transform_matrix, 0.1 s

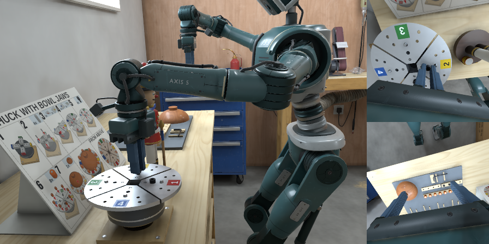R 402 -108 283, 0 0 -100, 0 100 0, 110. L 462 545 126, 0 0 -100, -35 -94 0, 11. Base. Camera 262 1182 403, 14 -96 -26, -99 -12 -6
right matrix: -1.000 0.003 0.000 0.402 0.003 1.000 0.001 -0.108 0.000 0.001 -1.000 0.283; gripper: 0.110
left matrix: 0.937 -0.350 -0.001 0.462 -0.350 -0.937 0.004 0.545 -0.002 -0.003 -1.000 0.126; gripper: 0.011
base: 0.000 0.000 0.000

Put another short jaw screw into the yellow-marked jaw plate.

right matrix: -1.000 0.003 -0.001 0.402 0.003 1.000 0.001 -0.108 0.001 0.001 -1.000 0.283
left matrix: 0.796 -0.605 0.000 0.462 -0.605 -0.796 0.004 0.545 -0.002 -0.003 -1.000 0.125; gripper: 0.000
